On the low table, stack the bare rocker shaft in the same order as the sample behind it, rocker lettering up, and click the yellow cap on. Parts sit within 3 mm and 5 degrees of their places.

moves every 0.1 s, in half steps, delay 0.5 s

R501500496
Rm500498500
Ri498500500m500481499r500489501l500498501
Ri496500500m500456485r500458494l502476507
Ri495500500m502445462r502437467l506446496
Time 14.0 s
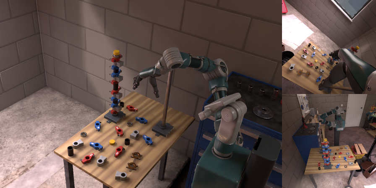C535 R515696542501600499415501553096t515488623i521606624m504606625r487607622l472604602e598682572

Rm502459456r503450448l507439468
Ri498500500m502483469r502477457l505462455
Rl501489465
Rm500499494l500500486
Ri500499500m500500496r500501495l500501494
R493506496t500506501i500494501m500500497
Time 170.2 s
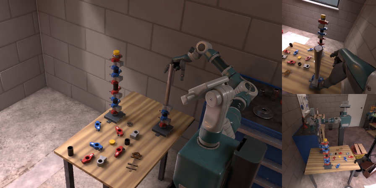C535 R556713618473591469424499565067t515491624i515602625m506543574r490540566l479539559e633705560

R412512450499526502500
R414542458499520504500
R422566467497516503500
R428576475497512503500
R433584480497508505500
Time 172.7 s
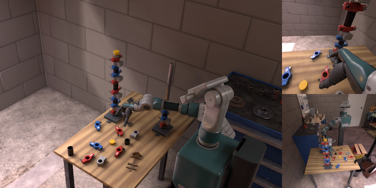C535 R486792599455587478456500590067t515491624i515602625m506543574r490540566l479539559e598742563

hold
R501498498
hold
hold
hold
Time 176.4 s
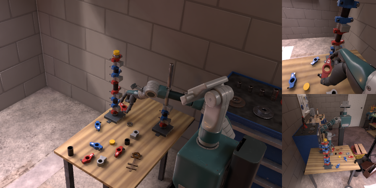C535 R492758600454587480460500592051t515502625i514590626m506545563r490542556l478542551e604730567

R550408522500504500500
R554410523500504500500
R556412523500504500500
R560414524500504500500
R562418525500504500500
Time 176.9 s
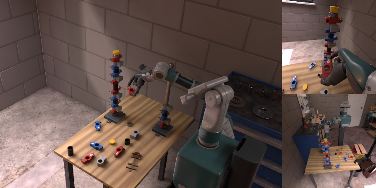C535 R502732605454587481463500593051t515502625i514590626m506545562r490542556l478542551e609720569

R566420526500504500500
R570422525500504500500
R575426522500504500500
R580432519
R587440515
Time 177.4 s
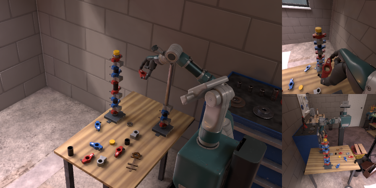C535 R517709612453586483466500594051t515502625i514590626m506545562r490542556l478542551e614712569

R593452508
R599468500
R596484490
R583500483501496498500
R556506478
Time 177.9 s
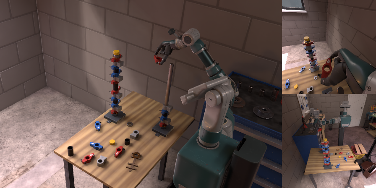C535 R541690619452586484469500595051t515502625i514590626m506545562r490542556l478542551e618707567

R520510479
R500510484
Rt500524499i502476499r500501500
hold
hold
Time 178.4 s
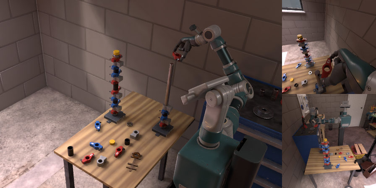C535 R561688617453587483467500594051t514502625i514590626m506545562r490542556l478542551e635703559

hold
R482498489
R465498484
R457502484
R459506485
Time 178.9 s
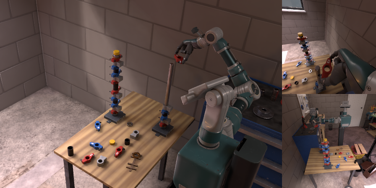C535 R561689615453587483467500594051t513502625i515590626m506545562r490543556l478542551e638702557

R473508486
R486506490t503524499
R497506495
R499508496
R501510496
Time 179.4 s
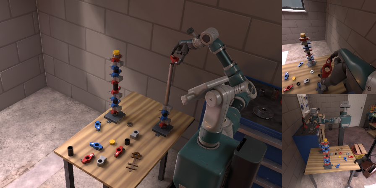C535 R552690613453587483467501594050t513503625i515590626m506545562r490543556l478542551e634703560

R501514496
R501528496502508501500
R501542496502516501500
R503554495499524502500
R503562495499530502500e537480469
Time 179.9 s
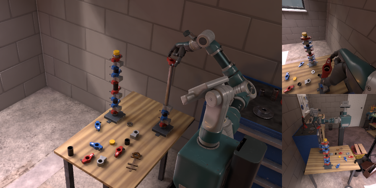C535 R551693612453587483467500594051t514502625i515590626m506545562r490543556l478542551e635703559

R502566494500534500500
R502566494500534500500
R502566494500534500500
R503566495500534500500
R502568494500534500500
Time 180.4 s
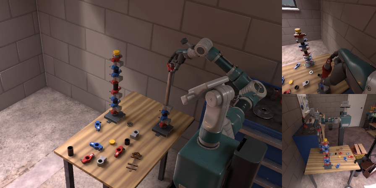C535 R551708612450586493486500599051t514502625i515590626m506545562r490543556l478542551e645698552

R502568494500534500500
R502572492500534500500
R502574492500536500500
R502578494500536500500
R502582494500534500500
